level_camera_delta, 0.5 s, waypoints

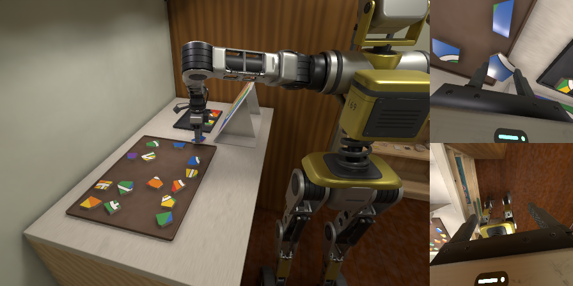R 594 184 957, 0 100 0, 100 0 -6, 110. L -71 528 866, 0 100 0, 9 0 100, 55. Base. Camera 1441, 0 54 84, 100 0 0

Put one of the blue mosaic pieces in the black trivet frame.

R499501500 L460497617499608500491 B500500500
